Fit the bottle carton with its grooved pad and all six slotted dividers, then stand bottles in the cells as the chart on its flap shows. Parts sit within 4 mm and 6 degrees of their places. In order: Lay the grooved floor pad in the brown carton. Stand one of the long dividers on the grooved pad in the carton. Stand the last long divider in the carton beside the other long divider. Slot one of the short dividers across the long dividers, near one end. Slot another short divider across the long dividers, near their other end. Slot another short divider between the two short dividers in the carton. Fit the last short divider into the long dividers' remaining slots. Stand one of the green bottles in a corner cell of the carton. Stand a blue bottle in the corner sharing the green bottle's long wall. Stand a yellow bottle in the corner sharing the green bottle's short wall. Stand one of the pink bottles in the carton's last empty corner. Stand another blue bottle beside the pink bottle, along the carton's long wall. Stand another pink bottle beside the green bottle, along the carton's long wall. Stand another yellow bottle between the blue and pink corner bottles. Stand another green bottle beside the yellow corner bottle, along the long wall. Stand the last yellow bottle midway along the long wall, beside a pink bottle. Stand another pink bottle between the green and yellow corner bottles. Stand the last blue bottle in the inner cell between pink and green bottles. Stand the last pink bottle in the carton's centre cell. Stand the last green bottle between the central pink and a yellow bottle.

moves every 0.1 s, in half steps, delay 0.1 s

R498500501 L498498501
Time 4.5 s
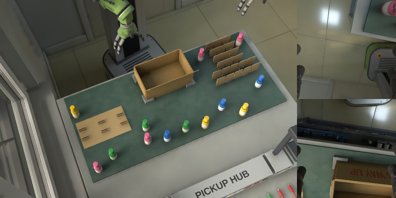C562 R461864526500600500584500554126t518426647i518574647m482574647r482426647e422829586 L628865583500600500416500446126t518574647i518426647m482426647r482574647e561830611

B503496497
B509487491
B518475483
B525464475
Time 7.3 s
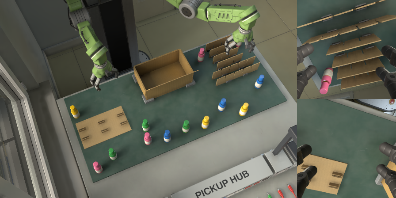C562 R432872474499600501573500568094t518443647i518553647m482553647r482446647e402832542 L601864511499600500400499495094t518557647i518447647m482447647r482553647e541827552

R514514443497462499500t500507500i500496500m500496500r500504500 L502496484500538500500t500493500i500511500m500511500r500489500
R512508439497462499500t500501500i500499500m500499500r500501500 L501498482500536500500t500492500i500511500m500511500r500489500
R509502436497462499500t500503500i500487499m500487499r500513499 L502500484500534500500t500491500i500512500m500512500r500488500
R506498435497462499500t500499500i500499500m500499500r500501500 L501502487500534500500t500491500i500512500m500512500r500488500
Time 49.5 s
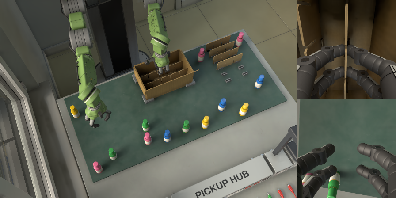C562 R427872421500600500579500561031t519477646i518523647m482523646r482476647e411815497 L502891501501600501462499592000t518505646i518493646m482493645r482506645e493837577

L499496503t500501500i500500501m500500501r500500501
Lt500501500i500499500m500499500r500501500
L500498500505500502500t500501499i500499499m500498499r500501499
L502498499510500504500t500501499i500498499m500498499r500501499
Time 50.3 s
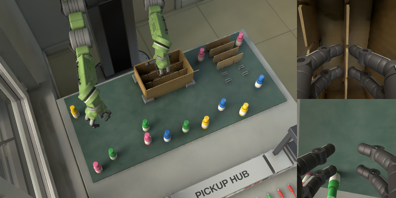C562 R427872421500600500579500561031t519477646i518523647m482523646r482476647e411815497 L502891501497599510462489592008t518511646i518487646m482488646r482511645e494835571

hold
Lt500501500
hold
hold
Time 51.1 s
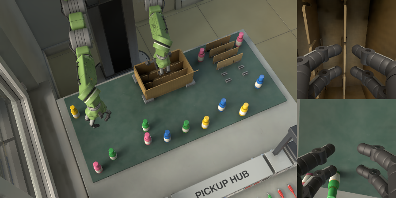C562 R427872421500600500579500561031t519477646i518523647m482523646r482476647e411815497 L502886500497599511462489592013t518515647i518485646m482486646r482514646e494834570

Re501502497 L506436504499500498500e502464495
L515456505497500499500
L542478507496500500500
L568492509495498498500
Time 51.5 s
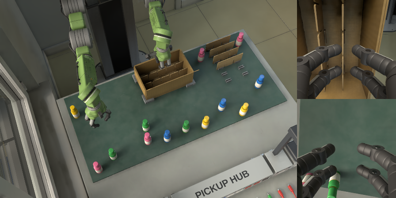C562 R427872421500600500579500561031t519477646i518523647m482523646r482476647e411815497 L504873501497600509462490592013t518515647i518485646m482486646r482514646e494827570

L590500509495498498500
L603502510
L607502509
L607504509
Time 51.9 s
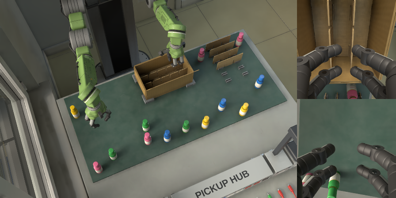C562 R427872421500600500579500561031t519477646i518523647m482523646r482476647e411816497 L522873503498600506461494592013t518515647i518485646m482486646r482514646e497827570

L606504511499502498500
L606504511
L607506513497500497500
L606510516
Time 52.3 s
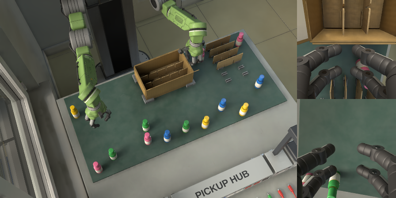C562 R427872421500600500579500561031t519477646i518523647m482523646r482476647e411816497 L546874505497600506462494592013t518515647i518485646m482486646r482514646e505826565

L604512518
L603514519497500497500
L601518522
L596522524496500495500
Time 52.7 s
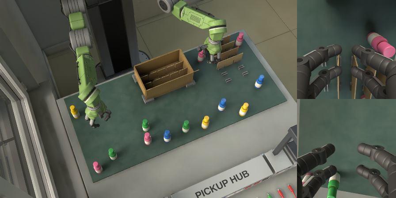C562 R427872422500600500579500561031t519477646i518523647m482523646r482476647e411816497 L569877509498600504462496592013t518515647i518485646m482486646r482514646e516825561

L583524523494500496500
L566524519
L541520511
L519516505
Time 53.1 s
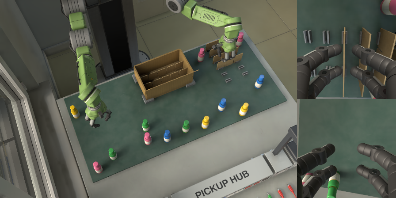C562 R427872422500600500579500561031t519477646i518523647m482523646r482476647e411816497 L587882514499600501462499592013t518515647i518485646m482486646r482514646e526824560

L505508502
L498502501497500499500
hold
hold
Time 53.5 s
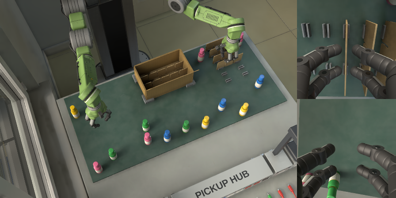C562 R427872422500600500579500561031t519477646i518523647m482523646r482476647e411816497 L590885514499600500462500592013t518515647i518485646m482486646r482514646e528824560

hold
hold
Re500508496 L498510501e501514497
L498522501
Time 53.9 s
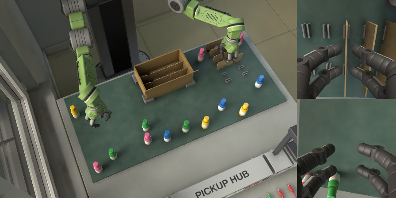C562 R427872422500600500579500561031t519477646i518523647m482523646r482476647e411816497 L590885514500600500462500592013t518515647i518485646m482486646r482514646e527824560

L498532501
L500534500501500497500
L499530503
L499520503
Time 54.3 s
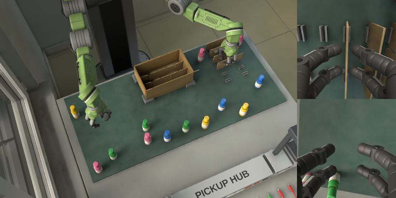C562 R427872422500600500579500561031t519477646i518523647m482523646r482476647e411817497 L590892514500600501462499592013t518515647i518485646m482486646r482514646e527827559

hold
hold
hold
hold
hold
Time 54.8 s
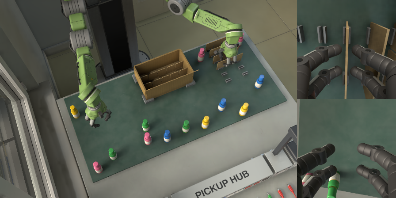C562 R427872422500600500579500561031t519477646i518523647m482523646r482476647e411817497 L590894514500600500462500592013t518515647i518485646m482486646r482514646e527828559

hold
L496498501
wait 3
Lt500495500i500504500m500505500r500496500
hold
L498500501t500495500i500504500m500505500r500496500
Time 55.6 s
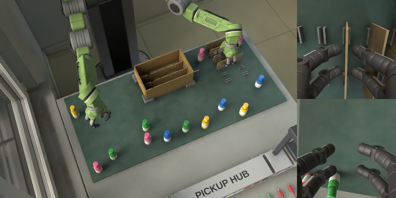C562 R427872422500600500579500561031t519477646i518523647m482523646r482476647e411817497 L590894514500600501462500592012t518514647i518486646m482486646r482513646e527828560

Lt500495500i500504500m500505500r500496500
Lt500495500i500504500m500505500r500496500
Lt500495500i500504500m500505500r500496500
L499498503t500499499i500501500m500502499
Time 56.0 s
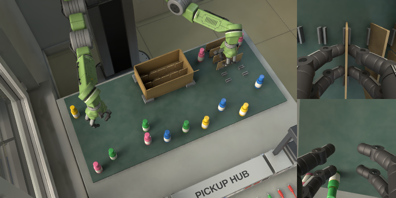C562 R427872422500600500579500561031t519477646i518523647m482523646r482476647e411817497 L590894514500600501462500592001t518508647i518491647m482491647r482509647e527828559

Lt500490495i500513494m500515493r500487494
Lt500481489i500525485m500527484r500475485
Lt500476485i500533478m500535477r500468478
Li500532479m500534477
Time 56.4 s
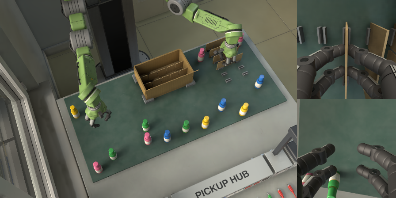C562 R427872422500600500579500561031t519477646i518523647m482523646r482476647e411817497 L590894514500600501462500592000t518506646i518492646m482493647r482506646e527828560

Lt500477486r500469480
hold
hold
L498488501
L498474501
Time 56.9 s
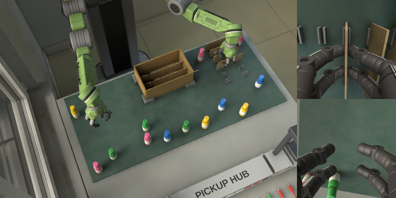C562 R427872422500600500579500561031t519477646i518523647m482523646r482476647e411817497 L590894514500600500462500592000t518505646i518493646m482493646r482506645e527828560

L499454503
L496436501500504500500
L489432500500510500500
L478438500501514502500
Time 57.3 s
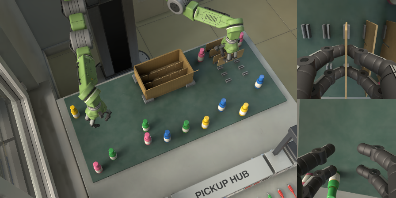C562 R427872422500600500579500561031t519477646i518523647m482523646r482476647e411817497 L590883514501600500464500593000t518505646i518493646m482493646r482506646e527826560

L454442497501522502500
L428448492500530500500
L410452491500532500500
L404456491501534502500
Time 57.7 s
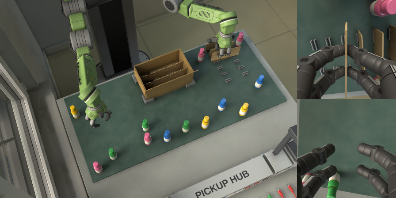C562 R427872422500600500579500561031t519477646i518523647m482523646r482476647e411817497 L578871513501600500482501598000t518505646i518493646m482493646r482506646e521825561

L401462490501536502500
L399466491501536502500
L399470491501534502500
L399474489501536502500
